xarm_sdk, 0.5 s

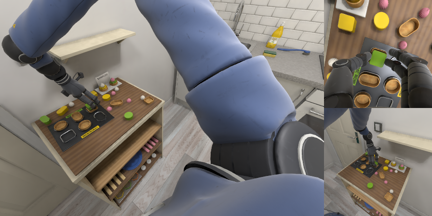R 789 -84 64, 6 -26 -96, -91 -41 5, 40, tips 0 -29 177, 15 38 178, -15 28 176. Base. Camera 119 -55 564, 54 -45 -71, -64 -77 0
arm.set_servo_cartesian([788.8, -84.3, 64.3, 176.8, -15.4, -64.8])
arm.set_gripper_position(224)
arm.move_thumb(0.0, -29.2, 177.1)
arm.move_index(15.2, 38.3, 178.0)
arm.move_middle(-15.2, 28.4, 176.0)
base.move(0.0, 0.0, 0.0)

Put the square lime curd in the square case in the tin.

arm.set_servo_cartesian([788.0, -84.6, 51.8, 176.8, -15.4, -64.8])
arm.set_gripper_position(142)
arm.move_thumb(0.0, -23.0, 175.3)
arm.move_index(15.2, 38.7, 178.0)
arm.move_middle(-15.2, 20.6, 174.1)
